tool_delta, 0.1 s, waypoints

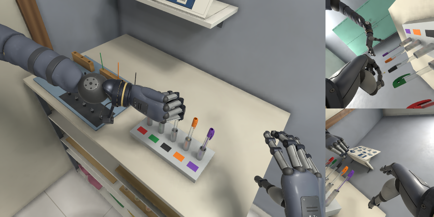R 257 372 215, -6 43 90, -3 -90 43, 96, tips 15 -12 123, 21 106 124, 4 106 125, -13 107 122, -28 104 102. L 81 354 362, 84 13 52, -52 0 85, 0, tips 17 -38 107, 19 -52 108, 6 -44 70, -10 -41 62, -21 -39 56. Base. Camera 553, 6 72 69, 100 -8 0

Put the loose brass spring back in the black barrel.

R500500499500500500500t500500500i500500500m500500500r500500500l500500500 L511503503500500500500t500498499i500502498m500500501r500500500l500500500 B500500500
